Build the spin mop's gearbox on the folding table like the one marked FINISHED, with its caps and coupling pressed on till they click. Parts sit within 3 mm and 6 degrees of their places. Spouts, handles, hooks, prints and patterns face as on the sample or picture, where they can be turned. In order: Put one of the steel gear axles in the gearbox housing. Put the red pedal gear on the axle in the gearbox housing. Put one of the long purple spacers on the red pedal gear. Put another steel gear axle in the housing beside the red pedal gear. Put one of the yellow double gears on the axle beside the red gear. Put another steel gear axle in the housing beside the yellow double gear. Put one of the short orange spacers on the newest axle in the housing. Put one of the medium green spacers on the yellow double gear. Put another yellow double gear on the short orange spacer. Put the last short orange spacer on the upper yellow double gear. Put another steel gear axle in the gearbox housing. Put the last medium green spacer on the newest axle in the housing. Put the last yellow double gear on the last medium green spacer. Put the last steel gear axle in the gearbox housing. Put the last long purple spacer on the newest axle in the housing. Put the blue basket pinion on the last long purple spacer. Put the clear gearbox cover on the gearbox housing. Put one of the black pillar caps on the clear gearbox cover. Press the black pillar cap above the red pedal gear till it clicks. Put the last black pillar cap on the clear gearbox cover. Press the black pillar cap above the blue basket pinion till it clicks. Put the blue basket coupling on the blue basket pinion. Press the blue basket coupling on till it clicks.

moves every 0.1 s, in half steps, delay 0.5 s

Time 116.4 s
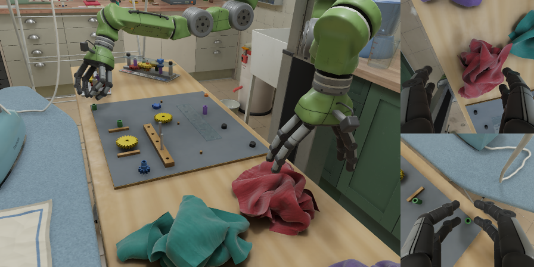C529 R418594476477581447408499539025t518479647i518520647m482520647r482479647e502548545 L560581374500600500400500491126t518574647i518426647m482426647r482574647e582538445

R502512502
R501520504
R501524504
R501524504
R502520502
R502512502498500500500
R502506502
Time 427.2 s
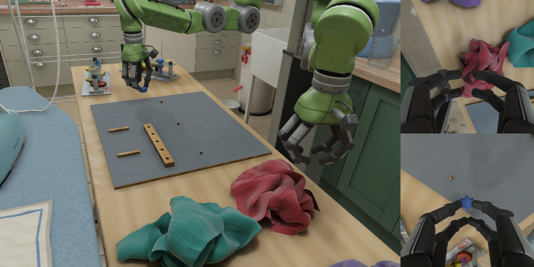C529 R449592501506600506437508423017t518483646i518516646m482506646r482494646e509539541 L560581374500600500400500491017t518516631i518484631m482484630r482516630e582545443

R458486558503566494500e455482525
R460486558501564492500
R462486559499564492500
R464486559499566492500
R466488559499566494500
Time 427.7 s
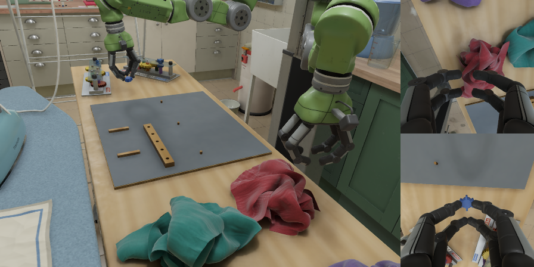C529 R438588513515599505408516465017t518483646i518516646m482506646r482494646e496533545 L560581374500600500400500491017t518516631i518484631m482484630r482516630e582545443

R466488559497564493500
R468488560497564493500
R470488560495564493500
R472488560495564495500
R473490562493564495500
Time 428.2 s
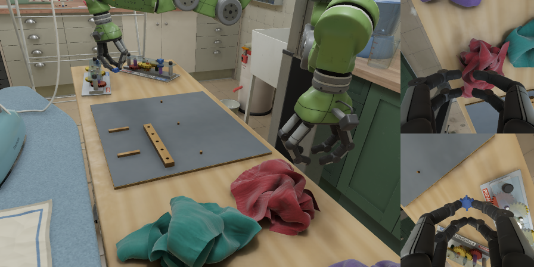C529 R427585528523597495406524523017t518483646i518516646m482506646r482494646e487524554 L560581374500600500400500491017t518516631i518484631m482484630r482516630e582545443

R476492561492564497500
R476494559492564497500
R479496553494560497500
R480498549494554497500
R483502544494548499500
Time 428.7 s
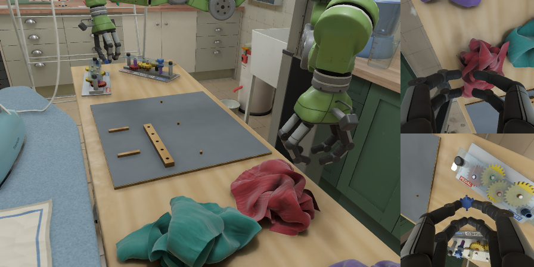C529 R418582542521595478435531570017t518483646i518516646m482506646r482494646e482522566 L559581374500600500400500491017t518516631i518484631m482484630r482516630e582545443

R486504536494540501500
R489508529496534501500
R492510525496528499500
R495512517498518500500
R498514510500510500500
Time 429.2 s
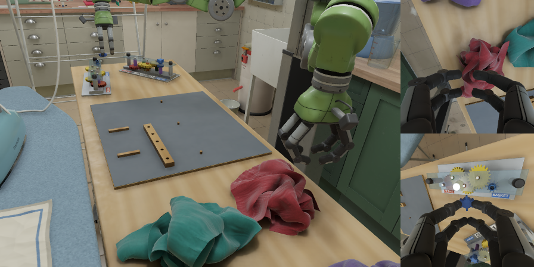C529 R411581557506593463485538591017t518483646i518516646m482506646r482494646e484524576 L559581374500600500400500491017t518516631i518484631m482484630r482516630e582545443

R499510504
hold
R502498500500500502500
hold
hold
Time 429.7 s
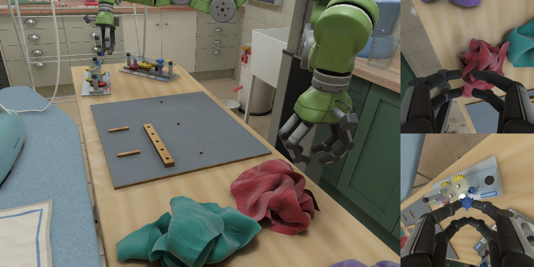C529 R408585562498592460505540591017t518483646i518516646m482506646r482494646e486526579 L559581374500600500400500491017t518516631i518484631m482484630r482516630e582545443

hold
hold
hold
hold
R504498499
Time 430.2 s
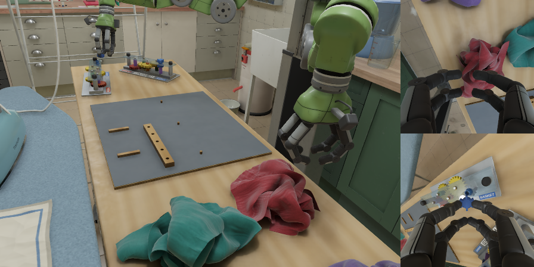C529 R408585562497592460505540591017t518483646i518516646m482506646r482494646e487527579 L559581374500600500400500491017t518516631i518484631m482484630r482516630e582545443

Re494548497
Re494548501
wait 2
R496500499
R490504500
R486504500500498500500
R488504502
R492504501500498502500
R496506501
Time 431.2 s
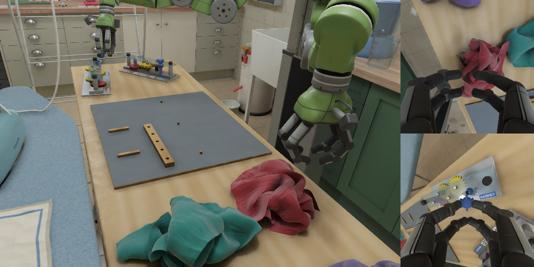C529 R408585562497592460505540591017t518483646i518516646m482506646r482494646e487527579 L559581374500600500400500491017t518516631i518484631m482484630r482516630e582545443

R500506500
R502504500
R502502498
R503500496
R503500494
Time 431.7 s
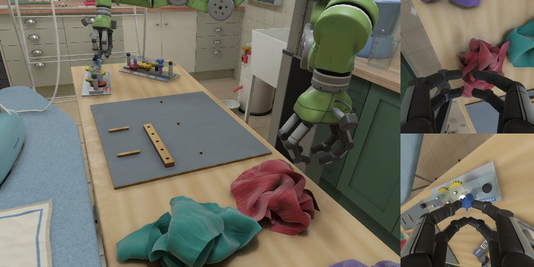C529 R405587562498591460503541591017t518483646i518516646m482506646r482494646e483526579 L559581374500600500400500491017t518516631i518484631m482484630r482516630e582545443

R503498494502500500500t500504499i500491496
R503498492514500498500
R502498490529500497500
R502498488537500498500t500504498i500496499m500493497
R502498488539500498500t500504499i500497500
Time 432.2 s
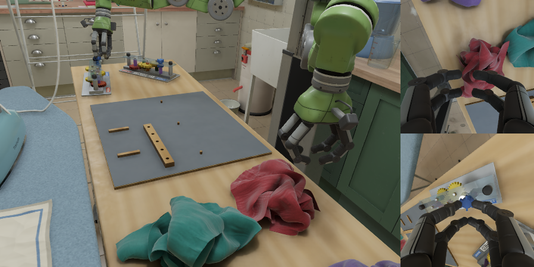C529 R405588561498591460503541591017t518483646i518516646m482506646r482494646e483527579 L559581374500600500400500491017t518516631i518484631m482484630r482516630e582545443

R502500488541500499500
R502502490539500498500
R503504496525500498500
R504504503
hold
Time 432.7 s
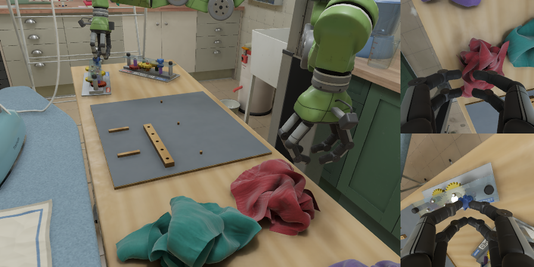C529 R405588560499598479504521598010t518485645i518511644m482506646r482494646e483525571 L559581374500600500400500491017t518516631i518484631m482484630r482516630e582545443

hold
hold
hold
R504506503m500492497r500508497
R504508503e496510501
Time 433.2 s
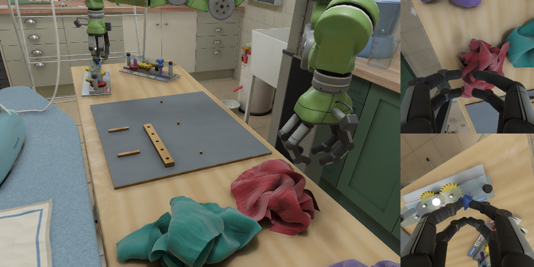C529 R404588559500600500504500600010t518486646i518512645m482506646r482494646e482524565 L560581374500600500400500491017t518516631i518484631m482484630r482516630e582545443

R503512505e496518501 Le498498498
R503514505t500504499e496520501 Le498496500
R504516503
R504520503
R504522503
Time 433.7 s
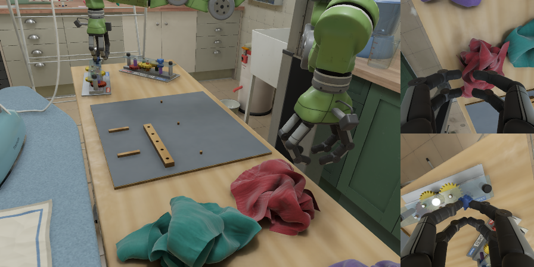C529 R405588559499600500504500600010t518486646i518512644m482506646r482494646e482525565 L560581374500600500400500491017t518516631i518484631m482484630r482516630e582545443

R504524503
R506524503t500505498i500495499m500491496r500509496
R506524503t500506498m500490496r500510496
Rt500507497i500493499m500488495r500511495
Rt500508497i500492498m500487494r500513494
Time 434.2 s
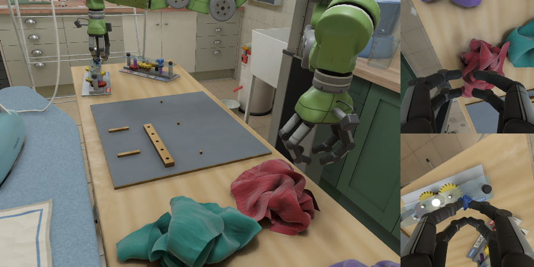C529 R404588559498600500504500600010t518485646i518511644m482506646r482494646e482528566 L560581374500600500400500491017t518516631i518484631m482484630r482516630e582544443

R504522503t500509497i500490498m500486494r500514494
R504514503t500510496i500489497m500485492r500515492
R504508503
R504506503t500505498i500494499m500492496r500507496
Rt500497500i500505502m500507500r500492500
Rt500491501i500512503m500517501r500483501
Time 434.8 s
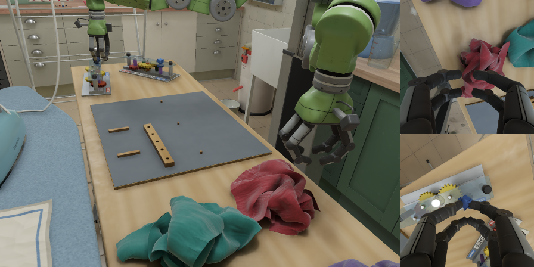C529 R404589559498600501504500600010t518485646i518511643m482506646r482495646e482528565 L560581374500600500400500491017t518516631i518484631m482484630r482516630e581545443

Rt500490501i500514503m500518501r500483501
Rt500491501i500512502
Rt500497500i500505500r500494500
Ri500501500
Rt500501500
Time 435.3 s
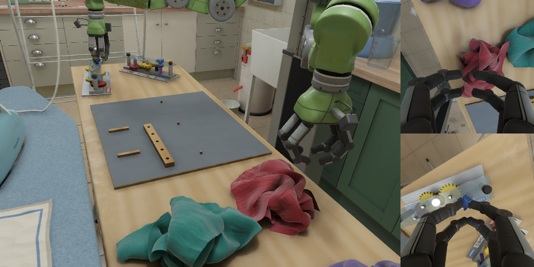C529 R404589559500600500504500600017t518482646i518515645m482511646r482488646e482527565 L560581374500600500400500491017t518516631i518484631m482484630r482516630e582544443

Ri500499500
hold
hold
hold
hold
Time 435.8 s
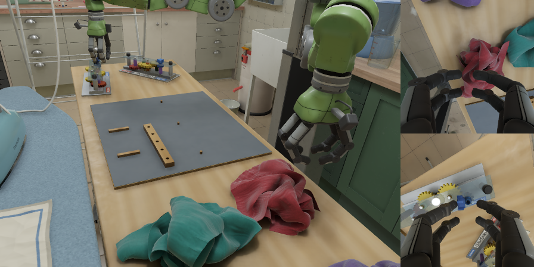C529 R405589559500600500504500600034t518475647i518525647m482524647r482476647e482527566 L560581374500600500400500491017t518516631i518484631m482484630r482516630e582544443

R502490500
R502480500e496496499
R502468500500498500500e496498499
R502464500500494500500
R500468498502486500500
R499480496504476501500
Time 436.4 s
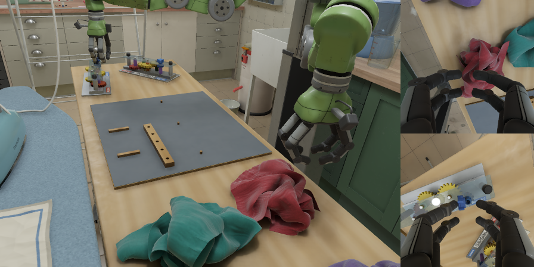C529 R404588559500600500504500600033t518475647i518524647m482524647r482476647e482527566 L559581374500600500400500491017t518516631i518484631m482484630r482516630e582544443

R497488493506464503500
R495488491506454503500
R496490487507444505500
R494492487507438507500
R496496487507436507500
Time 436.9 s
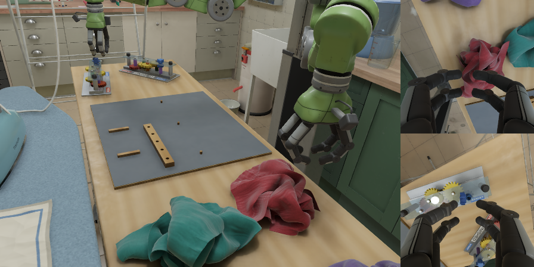C529 R404582559500600501494499600033t518475647i518524647m482524647r482476647e481525565 L560581374500600500400500491017t518516631i518484631m482484630r482516630e582545443

R498496489507434507500t500499500i500501500m500501500r500498500
R500498490505434509500
R499498492505434509500m500501500r500499500
R499500494503436509500i500501500
R499500494502438511500
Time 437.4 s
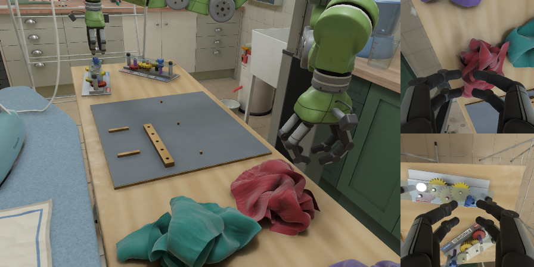C529 R402580555493600506447491585033t518475647i518524647m482524647r482476647e482529562 L559581374500600500400500491017t518516631i518484631m482484630r482516630e582545443

R501502496500442510500
R500504498499448508500
R500504500499454506500
R500506500499460506500
R502508500499470506500
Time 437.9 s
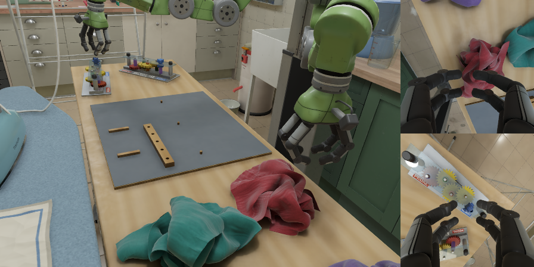C529 R401580553482598502411483541035t518474647i518526647m482525647r482474647e486537562 L560581374500600500400500491017t518516631i518484631m482484630r482516630e582545443

R502510500497476504500
R502508500500484502500
R502506502500492502500
R502506500
hold
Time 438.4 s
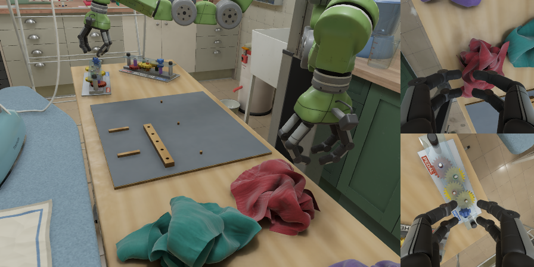C529 R400581552477597494403477504035t518474647i518526647m482525647r482474647e489543564 L559581374500600500400500491017t518516631i518484631m482484630r482516630e582545443

hold
hold
R502506502
R502514502
R504518503
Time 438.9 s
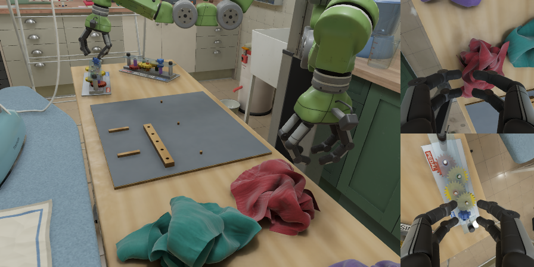C529 R400583552476597491403476497035t518474647i518526647m482525647r482474647e489544565 L559581374500600500400500491017t518516631i518484631m482484630r482516630e582545443

R504516503
R502518502500498500500
R502520500
R502518500500500500500
R502512500
R502506502
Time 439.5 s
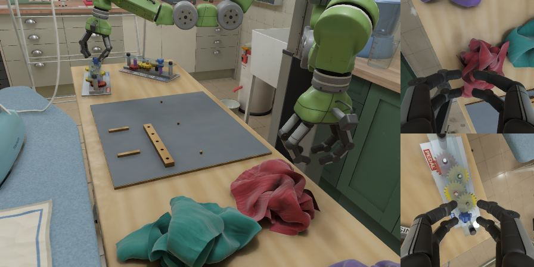C529 R400587552476597491403476497035t518474647i518526647m482525647r482474647e490546565 L559581374500600500400500491017t518516631i518484631m482484630r482516630e582545443

hold
hold
Rt500503500i500497500m500497500r500503500
Rt500505500i500495500m500495500r500505500
Rt500505500i500495500m500495500r500505500
